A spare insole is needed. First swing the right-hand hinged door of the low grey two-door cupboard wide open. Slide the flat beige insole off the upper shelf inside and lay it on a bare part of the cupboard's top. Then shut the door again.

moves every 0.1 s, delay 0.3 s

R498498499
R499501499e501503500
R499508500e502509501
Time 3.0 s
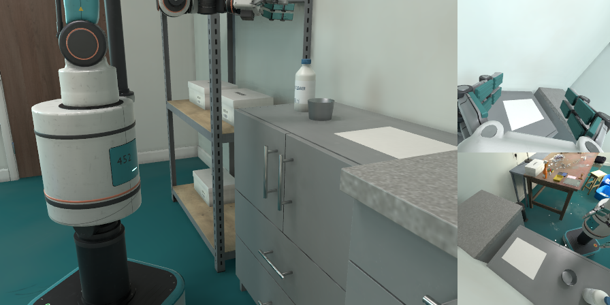C517 R545483551596507472475471408120e401403548

R499513500e501514500
R498512499e499515500
R498506499e499509500
hold
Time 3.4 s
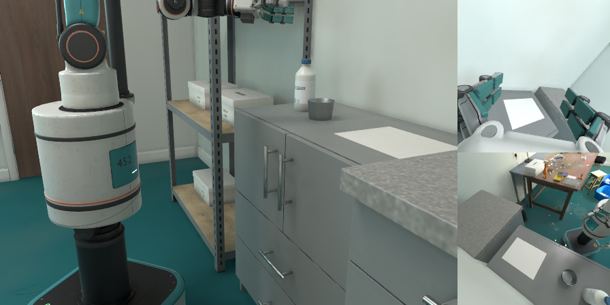C517 R545487551596507472475471408120e402407548

hold
hold
hold
R492501490505503500500
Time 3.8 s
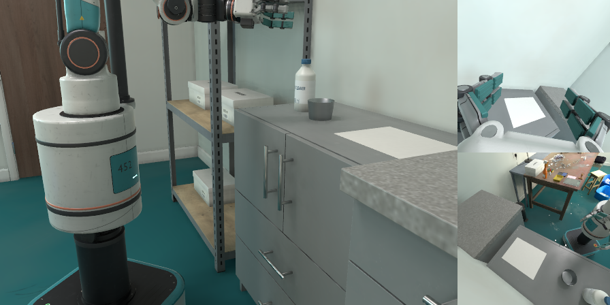C517 R545489551596507472475471408120e401409548

R485505478510506500495
R480512468514509499500
R478518461517512499492
R478521458519514499500
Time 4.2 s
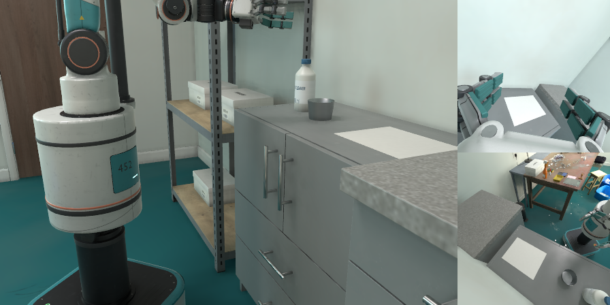C517 R542490546594510468471478407120e399409548

R477522457520514498496
R476523457520515498500
R476523458520516498496
R475523458521516498500
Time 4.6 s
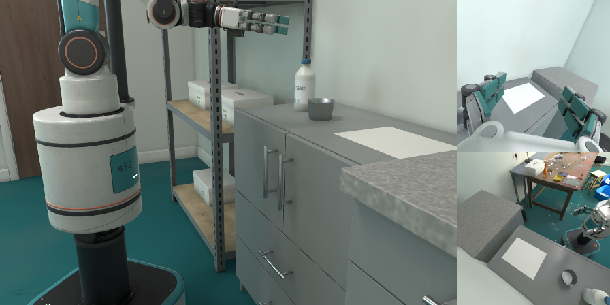C517 R534498530588517456455501410110e398409547

R474523458521516498497
R473523459521517497500
R473522460521518497496
R473523460521518497500
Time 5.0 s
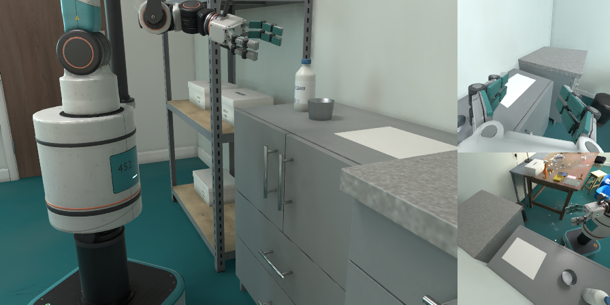C517 R523509512578530445437530428103e398409547

R472523460522518496496
R472522461523518496500
R471522461523518496495
R471522463524518495500
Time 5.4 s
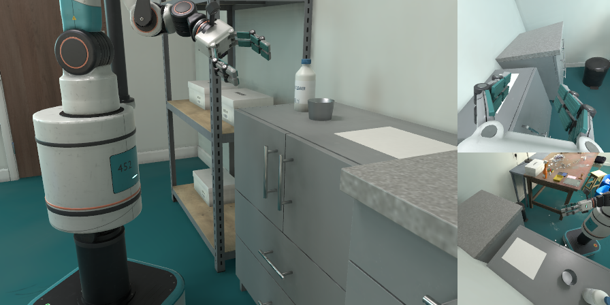C517 R510521492563547438424555465094e398409547

R474524466525518495495
R480529475524518496500
R489533486524519498495
R499537501524520500500
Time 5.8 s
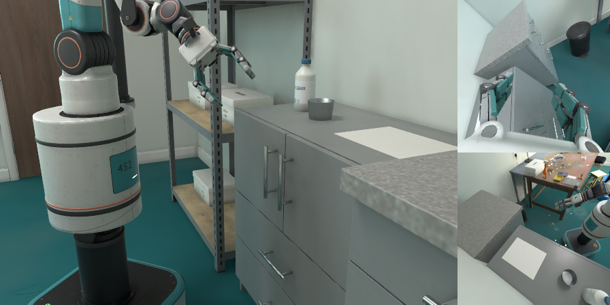C517 R500531477553563443425566503086e398409546

R506538515524520501494
R511535527524520502500
R514532536524519503494
R515529541525517503500
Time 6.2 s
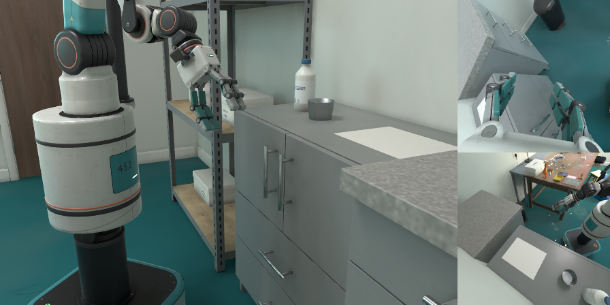C517 R497549475538582458437557553074e414411536

R516526543525516502495
R516524542525515501500
R515522540524514501497
R511517532519511501500
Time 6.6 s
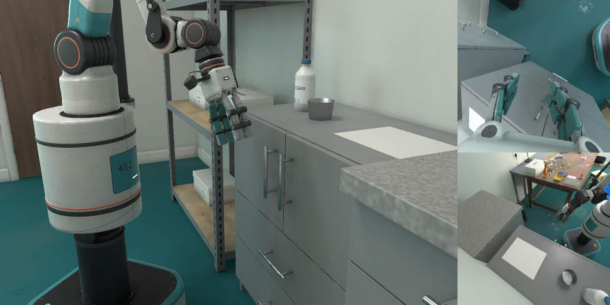C517 R504563492527595482455529585063e429415531

R508511523514507500500
R504505512508503500500
hold
hold
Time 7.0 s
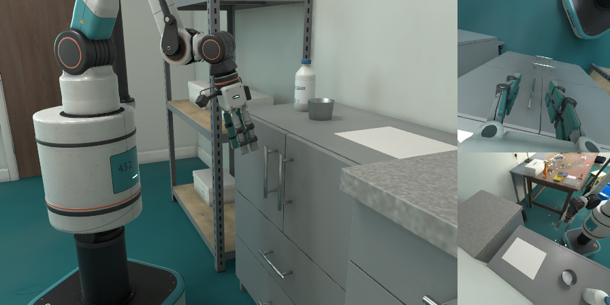C517 R510572506525597505471502596060e440420527

hold
R499499500
hold
R499498500
R498498500
hold
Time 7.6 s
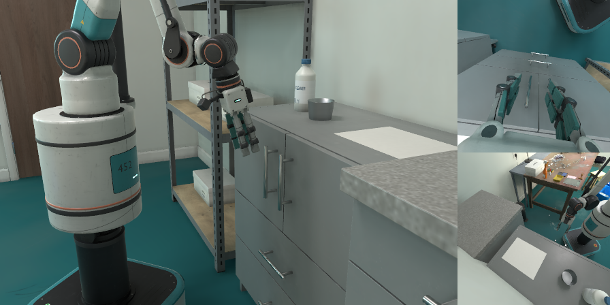C517 R510572507525597507472500596060e440421527

hold
hold
R507503502500500500496
R516508504500501500489
R525514506
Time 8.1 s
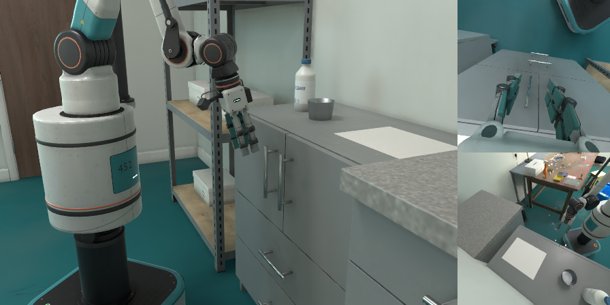C517 R510572507525597507472500596060e440421527

R530517508500500499486
R531517508
R528515507
R522512506
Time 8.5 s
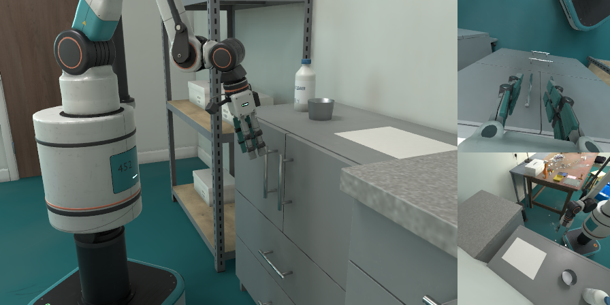C517 R519577509525597507473500596046e451426526

R517509505
R514507504
R511506503
R506503502
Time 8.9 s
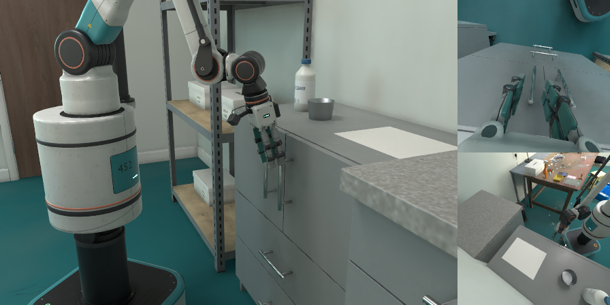C517 R530584512525597507472500596045e458432526

hold
hold
R499498499500500500460
R499498499500500500460
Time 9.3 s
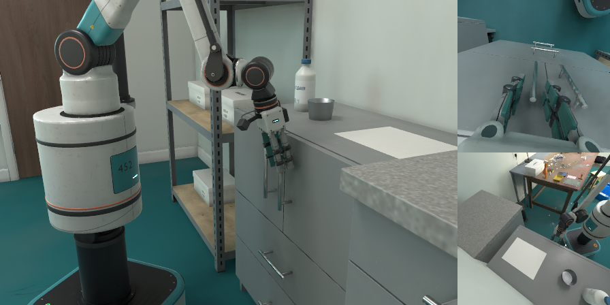C517 R535587514525597507472500596045e463435527

R499499500500500500460
R499499500500500500460
hold
hold
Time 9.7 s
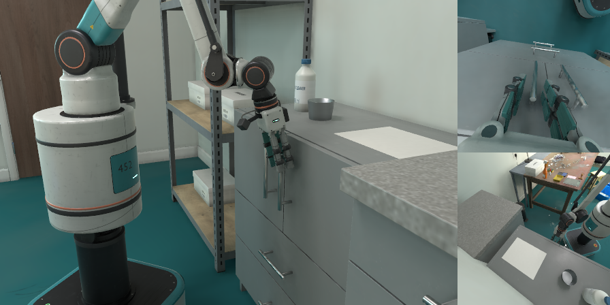C517 R535587514525597507472500596020e462435527

hold
hold
hold
hold
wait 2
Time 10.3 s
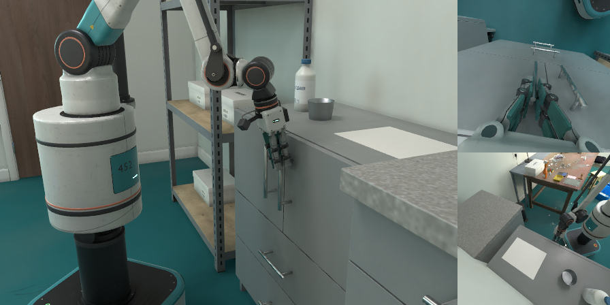C517 R535587514525597507471500596011e463435527

R499498499
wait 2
R490497494501499500500
R481497488501495500500
R471498481500492499500
R465498476500490499500
R464498472500489500500
R465498470500488500500
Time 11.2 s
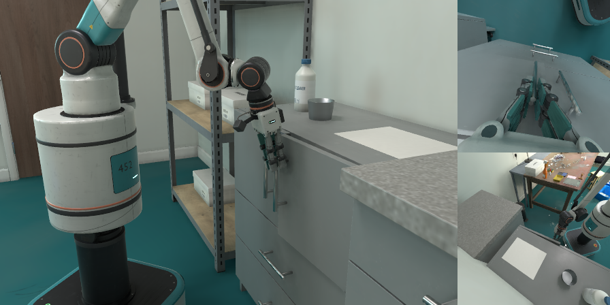C517 R528587510524597510461500592011e460434523

R467498468500488500500
R469498467500489500500
R471498466500489500500
R473498466500489500500
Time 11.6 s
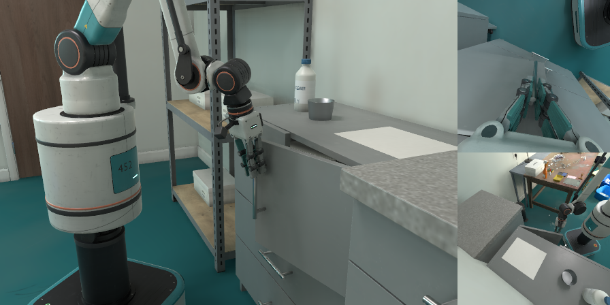C517 R513587497521597515442500581011e454433513

R478498470500492500500
R485498478500495500531
R492498488499498500500
hold
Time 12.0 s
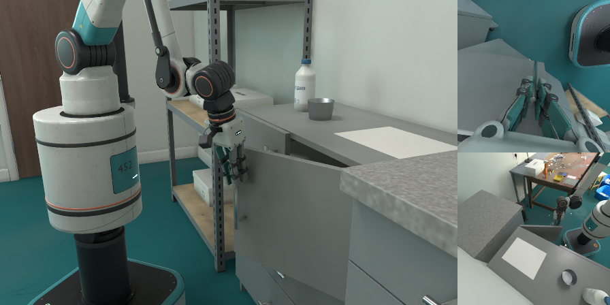C517 R501587483518596520427499568011e448433504

hold
R499499501
hold
hold
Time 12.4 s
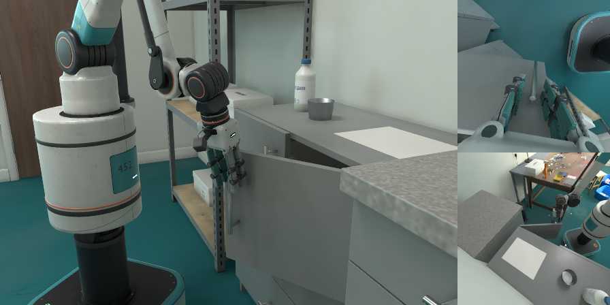C517 R499586480517597519425500567042e447433503

hold
hold
hold
R500499501
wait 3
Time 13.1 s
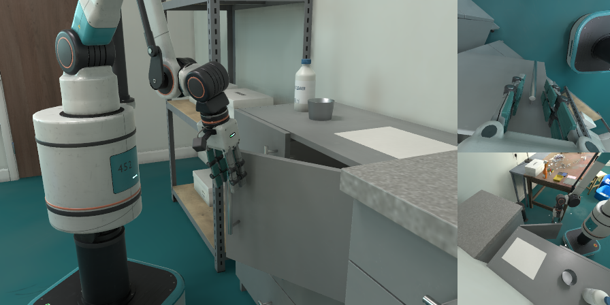C517 R499586480517597519426500567042e447433503

R496488497
R492476492
R489464490500501500500
R490458490500503500500
R497463497500509500500
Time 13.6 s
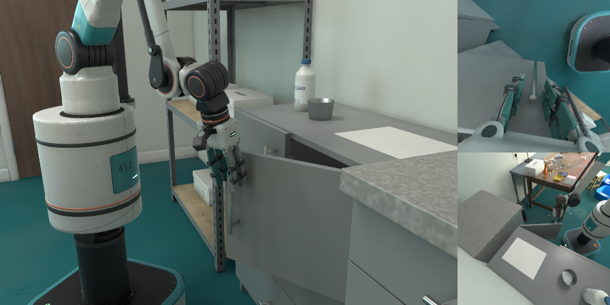C517 R499583479517597519426500567042e443430505

R506472505500515500500
R511479511500518500500
R513483514500519499500
R515487517500518499500
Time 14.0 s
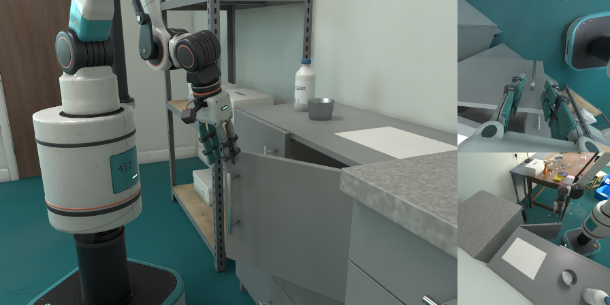C517 R496567476519597518433499574042e432421515

R515490519500518500493
R516493519500518500500
R517495519500517499485
R517497519500517499500
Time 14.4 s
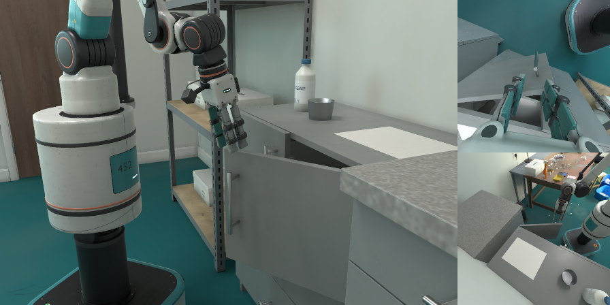C517 R502561482522597513453499588042e429418521

R516499519500518500492
R515501518500518499500
R514505516500518499495
R511511512501518500500
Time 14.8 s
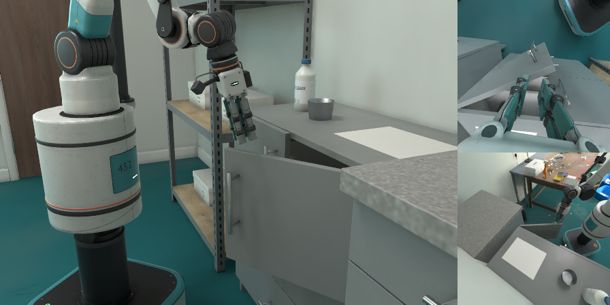C517 R511559491525597505483500599024e430416528

R509516509501517500500
R506520506500517499500
R503522502500517499500
R497518496500513500500
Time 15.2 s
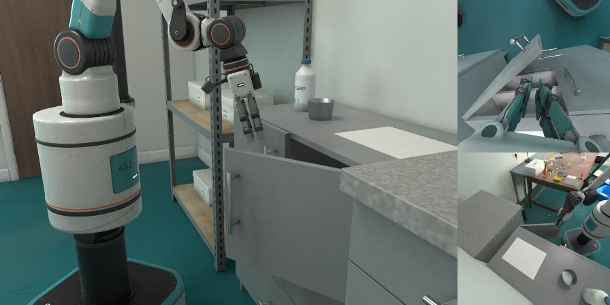C517 R516562497525597498508500600015e434418529

R490513489500508500500
R484506483500504500500
R480500478500500500500
R475498471
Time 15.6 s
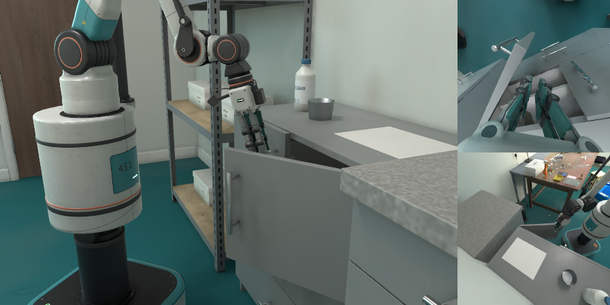C517 R517573497525597492533500594015e444423526

R472499463500498500500
R471499457500497501500
R473499455
R477499454499498500500
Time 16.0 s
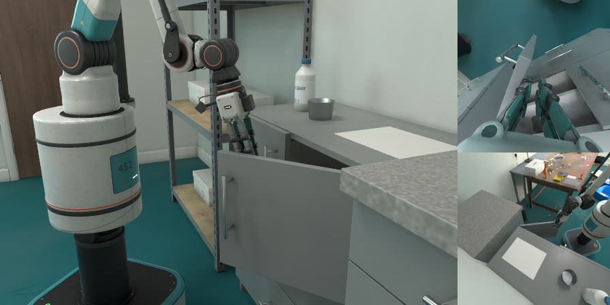C517 R509574488525596492534499594015e442423522

R480499453499498500500
R483499452499498500500
R487499452499498500500
R490499451499498501500
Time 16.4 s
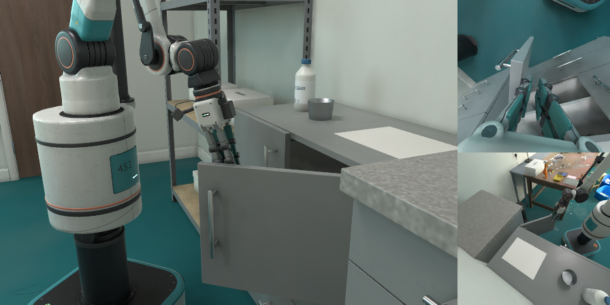C517 R497574466525596493530499595015e435424510

R493499451500498501500
R497499451500498500500
R500499451499498500500
R502499455
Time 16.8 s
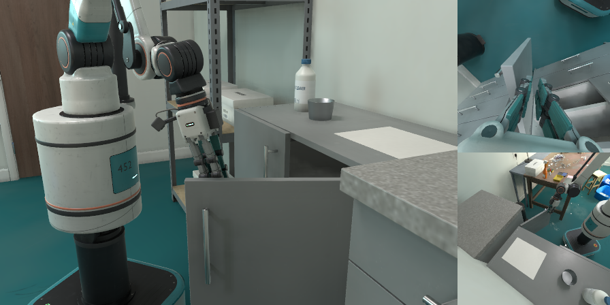C517 R491574443525597494526499596015e432427500

R504499459499499500500
R506499465499498500500
R507499471
R507498477
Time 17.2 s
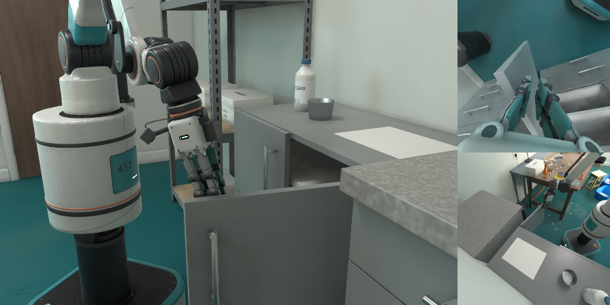C517 R492574422525597495524499597015e433434490

R506498480499499499500
R505498483
R505498485
R503498492
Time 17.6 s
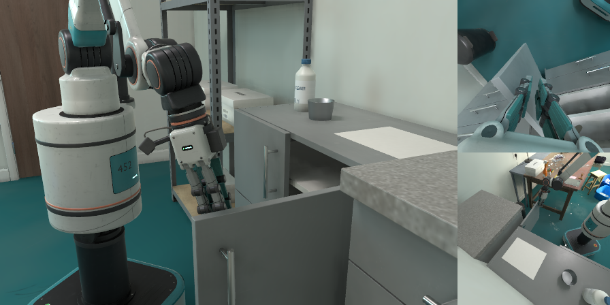C517 R495574409525597495522499598015e434438485

hold
hold
hold
hold
